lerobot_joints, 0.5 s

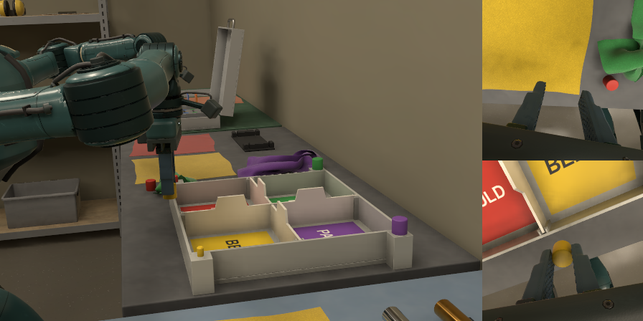R joints 99 39 -89 117 -80 93 -91, 379 -115 115, 0 1 -100, -18 -98 0, 23. L joints 107 74 -97 115 99 -97 31, 386 338 118, -1 -1 -100, -18 -98 1, 42. Torso joints 307. Base. Camera 320 -1067 401, 19 95 -25, 98 -20 -4
{"right_j1.pos": 99.4, "right_j2.pos": 38.5, "right_j3.pos": -88.6, "right_j4.pos": 117.0, "right_j5.pos": -80.0, "right_j6.pos": 92.8, "right_j7.pos": -91.1, "right_grip.pos": 21, "left_j1.pos": 107.0, "left_j2.pos": 73.9, "left_j3.pos": -97.1, "left_j4.pos": 115.1, "left_j5.pos": 98.9, "left_j6.pos": -96.6, "left_j7.pos": 31.2, "left_grip.pos": 38, "t1.pos": 306.7, "forward.pos": 0.0, "left.pos": 0.0, "turn_left.pos": 0.0}

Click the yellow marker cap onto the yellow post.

{"right_j1.pos": 98.0, "right_j2.pos": 57.0, "right_j3.pos": -87.6, "right_j4.pos": 116.9, "right_j5.pos": -81.9, "right_j6.pos": 96.1, "right_j7.pos": -109.4, "right_grip.pos": 0, "left_j1.pos": 103.2, "left_j2.pos": 69.1, "left_j3.pos": -97.4, "left_j4.pos": 122.5, "left_j5.pos": 97.3, "left_j6.pos": -91.8, "left_j7.pos": 43.0, "left_grip.pos": 38, "t1.pos": 306.7, "forward.pos": 0.2, "left.pos": -0.1, "turn_left.pos": 0.0}
